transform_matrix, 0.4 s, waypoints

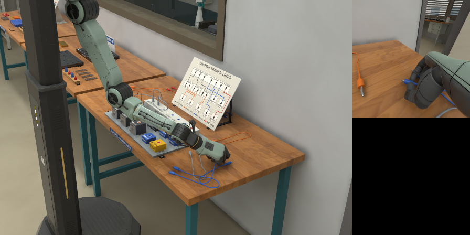R 507 -479 13, 45 24 -86, 59 -80 9, 0, tips 23 41 129, 25 66 131, 8 54 76, -13 52 68. Base. Camera -572 -1848 1078, 47 76 -44, 85 -52 1
matrix: 0.670 0.588 0.453 0.507 0.544 -0.804 0.240 -0.479 0.506 0.086 -0.859 0.013; gripper: 0.000; thumb: 0.023 0.041 0.129; index: 0.025 0.066 0.131; middle: 0.008 0.054 0.076; ring: -0.013 0.052 0.068
base: 0.000 0.000 0.000

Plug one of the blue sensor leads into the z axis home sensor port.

matrix: 0.669 0.589 0.453 0.507 0.544 -0.804 0.241 -0.480 0.506 0.086 -0.858 0.027; thumb: 0.023 0.047 0.126; index: 0.026 0.060 0.128
